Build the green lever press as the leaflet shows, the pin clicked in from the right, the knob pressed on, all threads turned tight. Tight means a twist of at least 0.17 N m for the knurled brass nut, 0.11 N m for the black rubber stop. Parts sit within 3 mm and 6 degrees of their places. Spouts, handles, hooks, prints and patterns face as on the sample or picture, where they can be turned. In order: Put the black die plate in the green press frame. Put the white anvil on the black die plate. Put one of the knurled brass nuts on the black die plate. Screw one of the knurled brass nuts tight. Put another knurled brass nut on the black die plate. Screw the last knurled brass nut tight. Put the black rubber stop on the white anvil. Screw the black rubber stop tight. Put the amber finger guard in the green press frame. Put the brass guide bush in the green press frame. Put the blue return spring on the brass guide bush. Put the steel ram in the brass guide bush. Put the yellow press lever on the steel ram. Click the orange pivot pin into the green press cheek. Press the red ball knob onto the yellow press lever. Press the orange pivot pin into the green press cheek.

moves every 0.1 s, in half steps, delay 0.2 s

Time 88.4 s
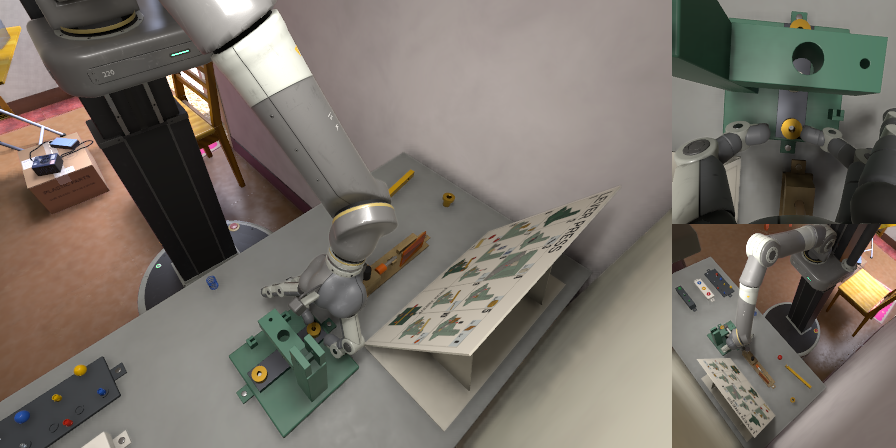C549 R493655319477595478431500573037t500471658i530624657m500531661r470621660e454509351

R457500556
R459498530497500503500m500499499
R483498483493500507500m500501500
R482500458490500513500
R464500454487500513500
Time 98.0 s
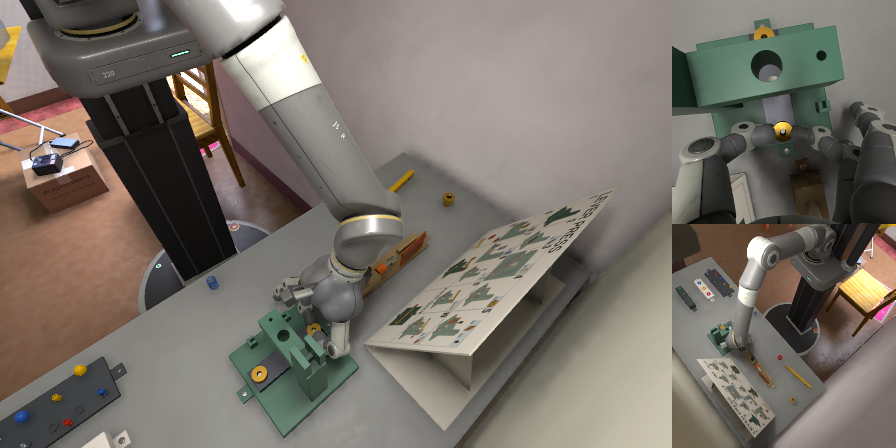C549 R488655319467593484456500590017t500477657i530594676m500518661r470595677e457511352

hold
Rt500513493m500476484
Rt500505498m500491496
Rt500499500m500501500
R506504503500504500500t500498500m500502500
R504504504500504500500t500496500m500503500
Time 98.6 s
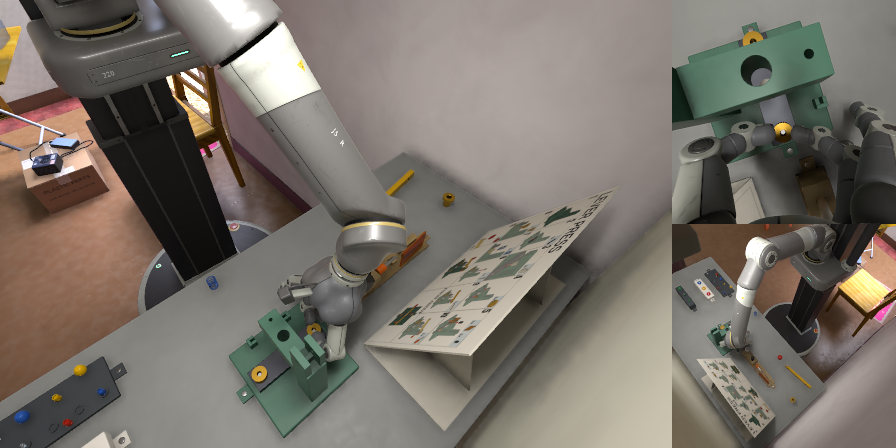C549 R488655319466593487465500594018t500477657i530594676m500519661r470595677e456512351

Rt500495500m500504499
R500502500t500492501i500513493m500508499r500515492
Ri500522488m500506499r500522487
Rt500498501m500503499r500522486
Ri500513492r500515489
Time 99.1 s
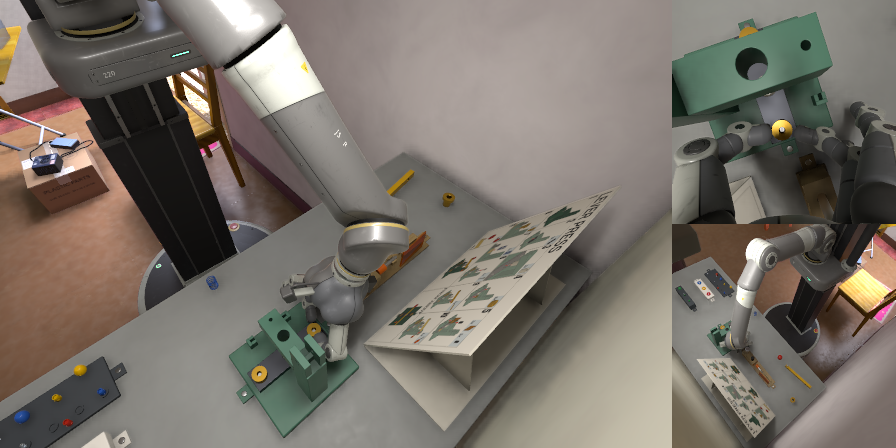C549 R489655320465593487466500594032t500471657i530601673m500526661r470603673e457513351

Ri500510492r500509492
Rt500501500i500508493r500506495
Ri500506495
hold
hold
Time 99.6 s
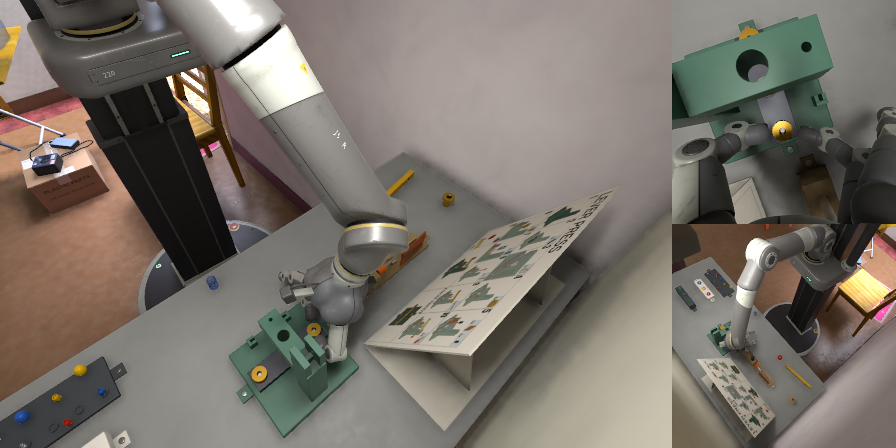C549 R488655320465593488467500594034t500470658i530622659m500527660r470624658e456513351

R503488500e491498492
R506474503500498500500e484486490
R510458513499492504500e493476502
R519446527496482507500e507466518
R527444535493474510500
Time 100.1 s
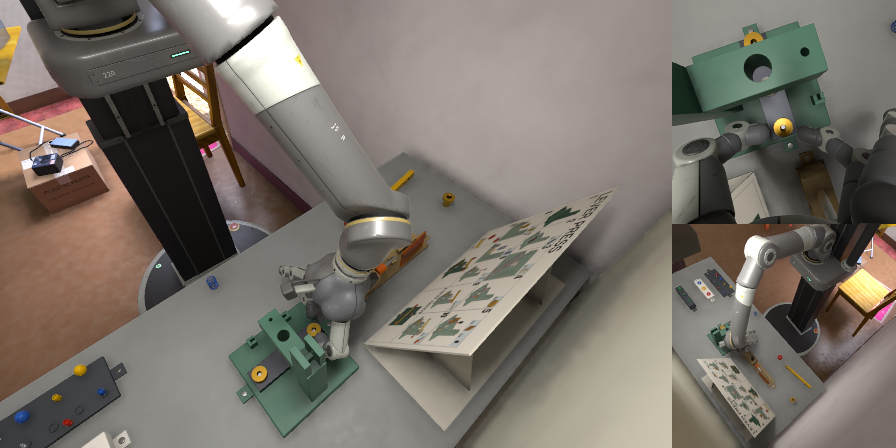C549 R489652320465593487465500594034t500470658i530625657m500527660r470624657e455511350

R527450541493472513500
R527462541493470513500
R527474541492470511500
R528484543489468511500
R528488543489468511500
